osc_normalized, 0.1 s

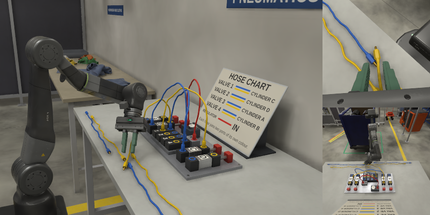R 395 -82 54, -30 -50 -81, -79 61 -8, 24. Base. Camera 69 -1106 551, 39 87 -30, 92 -40 2

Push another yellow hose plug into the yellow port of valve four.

[-0.038, -0.022, -0.008, -0.001, -0.092, 0.013, 0.57, 0.000, 0.000, 0.000]
